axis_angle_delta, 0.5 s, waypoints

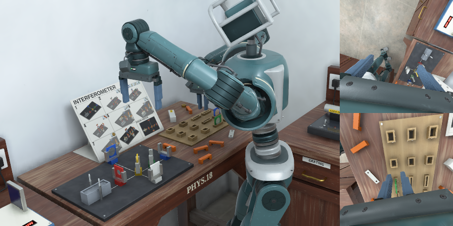R 238 -418 987, 0 1 -100, 89 -46 -1, 22. L 360 378 1329, 0 1 -100, 89 -46 0, 110. Base. Camera 90 1652 1824, 14 -91 -38, -99 -12 -7

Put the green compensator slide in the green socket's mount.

right position: -6.2 -6.8 -4.9; rotation: -0.03 -0.04 -1.00 7.3
left position: 0.0 0.0 0.0
base: 0.0 0.0 0.0
